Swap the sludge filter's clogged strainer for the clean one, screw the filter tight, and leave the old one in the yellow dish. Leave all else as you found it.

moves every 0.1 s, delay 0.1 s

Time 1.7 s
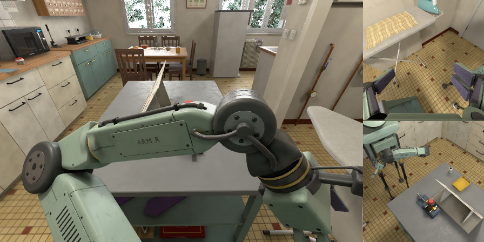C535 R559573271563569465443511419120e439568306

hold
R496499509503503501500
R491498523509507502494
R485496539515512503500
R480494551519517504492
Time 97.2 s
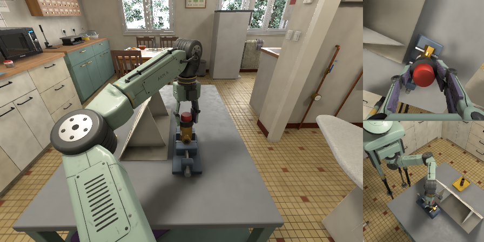C535 R506588380500600500591500541058e452556313

hold
R500500500500498500500
R500500499500482500500
R501500499500461500500e500493497
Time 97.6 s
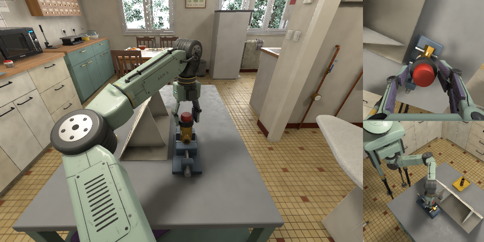C535 R506588380500600500590500544068e452556313

R501500500500447500500
R500500500500444500500e501488495
R500500500500444500500
R499499500500444500500e501488495
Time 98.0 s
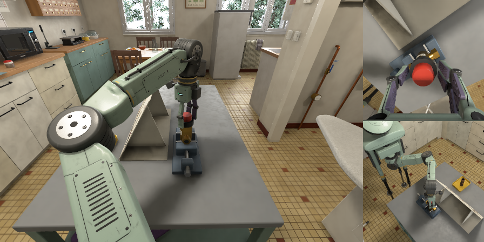C535 R506588380500600500536500593068e453551312

R500500500500445500500
R500500500500445500500e501488494
R500500500500444500500
R500499500500444500500
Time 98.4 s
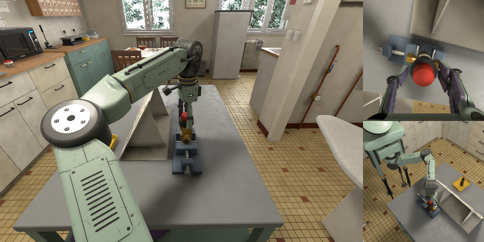C535 R506588380500600500458500591068e453547310

R500500500500444500500e500498498
R500500500501444500500
R500500500500444500500e498504500
R500500500500444500500
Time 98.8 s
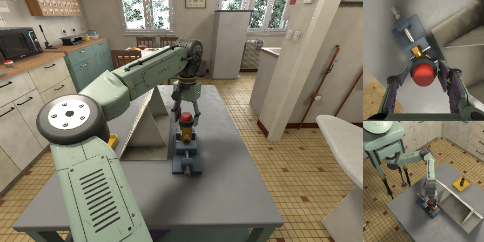C535 R506588380499600500405499533068e453546309

R500501500500444500500
R500500500500444500500e500500500
R500499500500444499500
R500500500500444500500e499502500
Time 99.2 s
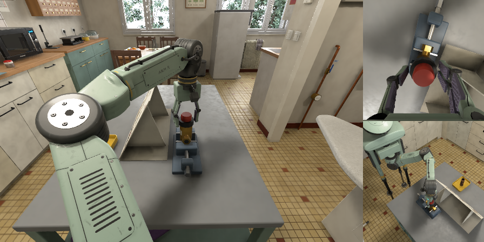C535 R506588380500600500411500454068e453546309

R500500500500444500500
R501500500500443500500
R500500500500443500500e499502501
R500500500500445500500
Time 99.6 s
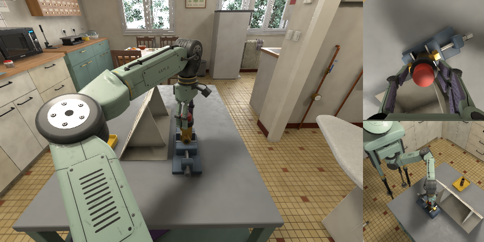C535 R506588380500600500472500404068e454545309

R500501500500444500500
R500500500500445500500
R500499500500462500500e503490495
R500499500500484500500
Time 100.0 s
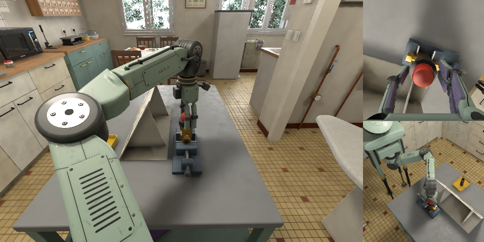C535 R506588380500600500548500412068e454543308

hold
hold
R500500500500500500478
hold
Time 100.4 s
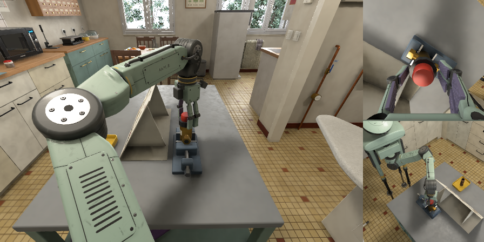C535 R506588380500600500553500415068e454542308

hold
hold
hold
hold
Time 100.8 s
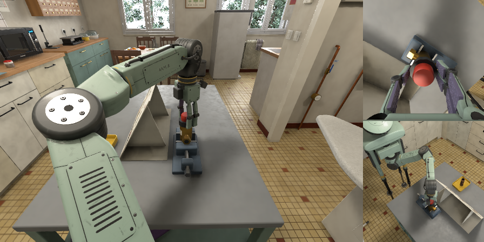C535 R506588380500600500553500415058e454542308

hold
hold
R500500500500502500500
R500500500500518500500
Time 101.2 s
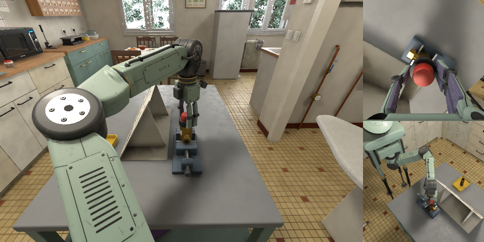C535 R506588380500600500553500415057e454542308

R500500500500540500500
R500501500500552500500e496512504
R500501500500555500500
R500501500500555500500e498511505
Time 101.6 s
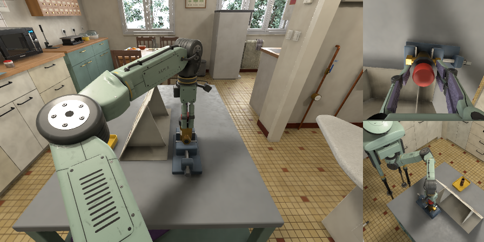C535 R506588380500600500489500401057e453547310

R500501500500556500500
R500501500500555500500e498512505
R500501500500556500500
R500501500500557500500e499510504
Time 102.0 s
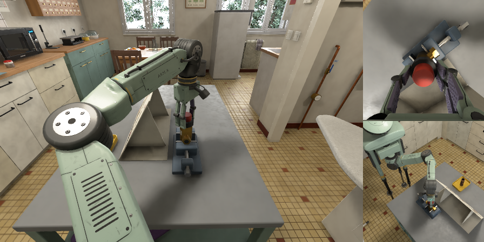C535 R506588380500600500420500440057e452553312

R500501500500555500500
R500501500500555500500e500509504
R500501500500555500500
R500501500500556500500e500500500
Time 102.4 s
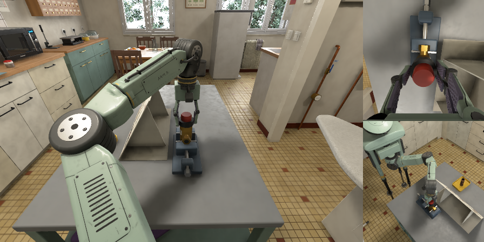C535 R506588380500600500401500515057e452556314

R500501500500556500500e500495498
R501501500500557500500
R501501500500556500500e500502501
R501501500500557500500e500495498
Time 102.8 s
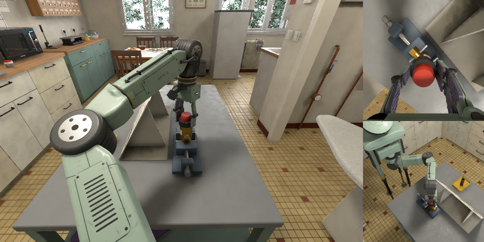C535 R506588380500600500443500582057e452556313

R501501500500556500500
R500501500500556500500e500506503
R501501500500556500500e500498499
R501501500500556500500e500494498
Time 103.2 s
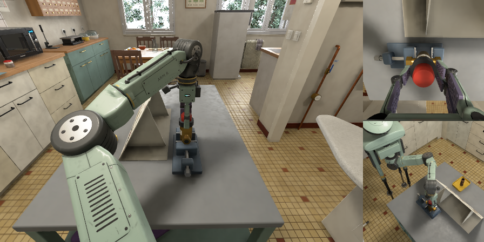C535 R506588380500600500520500598057e452556313

R501501500500556500500
R501501500500556500500e500506502
R501501500500555500500e500497498
R501501500500538500500
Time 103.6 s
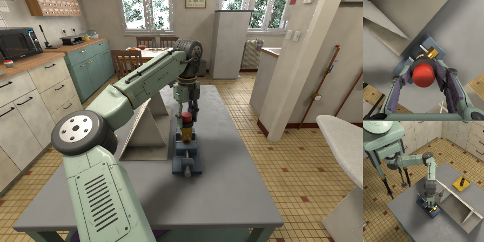C535 R506588380500600500584500554057e452556313

R501501500500516500500
hold
hold
R501500500500500500511
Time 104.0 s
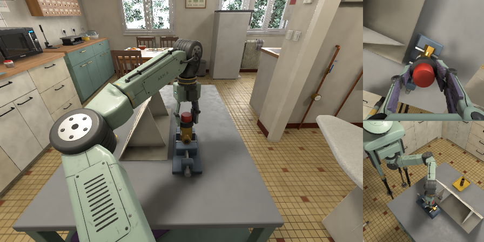C535 R506588380500600500591500541057e452555313

hold
hold
R500500499
hold
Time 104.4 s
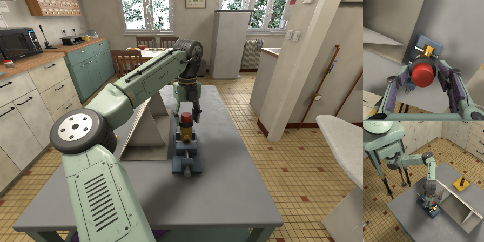C535 R506588380500600500591500541068e452555313

hold
R500500500500492500500e500495498
R500500500500471500500
R500500500500453500500e500490495
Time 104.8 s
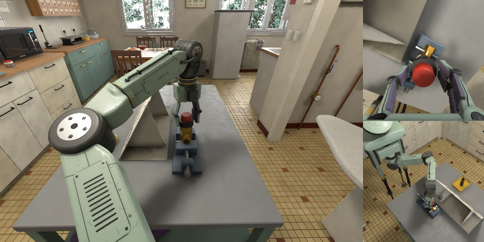C535 R506588380500600500583500556068e452554313

R500500500500445500500
R499500500500444500500e501488495
R500500501500444500500
R500499500500444500500e502487494
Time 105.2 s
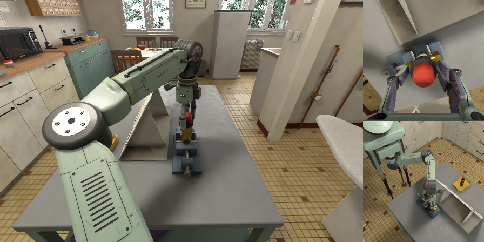C535 R506588380500600500517500598068e453550311

R500500500500444500500
R499500500500445500500
R500500500500444500500e500498499
R500500500500444500500
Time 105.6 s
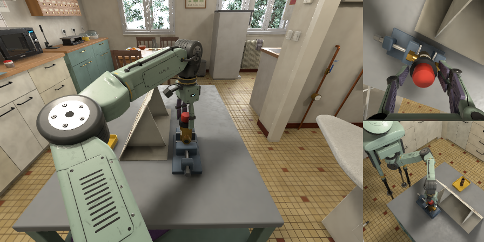C535 R506588380500600500441500581068e453546309

R500500500500444500500e499502501
R500500500500443500500
R501500500500445500500
R500500500501444500500e500501500
